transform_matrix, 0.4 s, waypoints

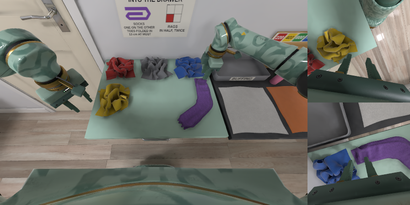R 593 -263 822, 0 -1 -100, -100 3 0, 33. L 374 258 902, 0 -1 -100, -77 64 -1, 43. Base. Head 0 60. Camera 169 0 1271, 50 0 -87, 0 -100 0
right matrix: -0.026 -1.000 0.000 0.593 -1.000 0.026 -0.010 -0.263 0.010 0.000 -1.000 0.822; gripper: 0.033
left matrix: -0.640 -0.768 -0.002 0.374 -0.768 0.640 -0.012 0.258 0.011 -0.006 -1.000 0.902; gripper: 0.043
base: 0.000 0.000 0.000
head: -0.001 1.052

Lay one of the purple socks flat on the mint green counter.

right matrix: -0.236 -0.972 0.000 0.557 -0.972 0.236 -0.011 -0.269 0.011 -0.002 -1.000 0.857; gripper: 0.040
head: -0.001 1.053
